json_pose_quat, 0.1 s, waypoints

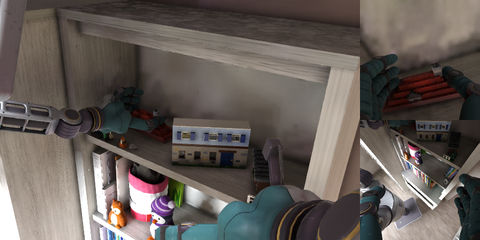R 388 -252 223, 30 69 -66, 89 -45 -7, 202, tips 0 -119 232, 37 116 235, 0 116 235, -37 116 235. L 661 529 95, 96 23 -17, 19 -95 -26, 120, tips 0 77 232, 37 -71 235, 0 -71 235, -37 -73 235. Camera 51 -554 639, 52 74 -43, 82 -57 3
{"right": {"position": [0.388, -0.252, 0.223], "rotation": [0.242, -0.782, -0.465, -0.336], "gripper": 0.202, "thumb": [0.000, -0.119, 0.232], "index": [0.037, 0.116, 0.235], "middle": [0.000, 0.116, 0.235], "ring": [-0.037, 0.116, 0.235]}, "left": {"position": [0.661, 0.529, 0.095], "rotation": [0.161, -0.764, 0.010, -0.625], "gripper": 0.120, "thumb": [0.000, 0.077, 0.232], "index": [0.037, -0.071, 0.235], "middle": [0.000, -0.071, 0.235], "ring": [-0.037, -0.073, 0.235]}}

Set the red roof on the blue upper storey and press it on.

{"right": {"position": [0.389, -0.252, 0.223], "rotation": [0.242, -0.782, -0.466, -0.337]}, "left": {"position": [0.660, 0.528, 0.096], "rotation": [0.161, -0.763, 0.004, -0.626], "gripper": 0.106, "thumb": [0.000, 0.073, 0.232], "index": [0.037, -0.066, 0.235], "middle": [0.000, -0.066, 0.235], "ring": [-0.037, -0.073, 0.234]}}
